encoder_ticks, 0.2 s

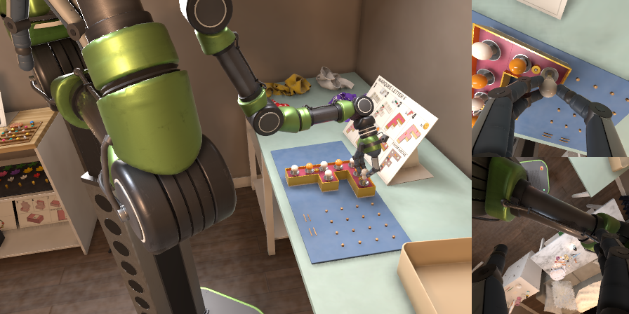R joints 29 79 128 20 115 -14, 234 -342 1600, 0 0 -100, 100 0 0, 126, tips 0 -75 146, 12 74 147, -12 74 147. L joints 43 16 72 39 -83 95, 484 506 906, -2 1 -100, 78 -62 -2, 15, tips 0 15 144, 12 -17 146, -12 -16 146. Torso joints 791. Base. Camera 624 -626 1736, -42 71 -56, 89 45 -9
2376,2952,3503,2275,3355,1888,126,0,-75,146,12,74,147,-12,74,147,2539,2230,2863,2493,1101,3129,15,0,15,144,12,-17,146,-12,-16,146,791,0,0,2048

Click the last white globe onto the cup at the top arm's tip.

2376,2952,3503,2275,3355,1888,126,0,-75,146,12,74,147,-12,74,147,2539,2232,2841,2494,1117,3117,0,0,-3,137,12,1,139,-12,0,140,791,0,0,2048
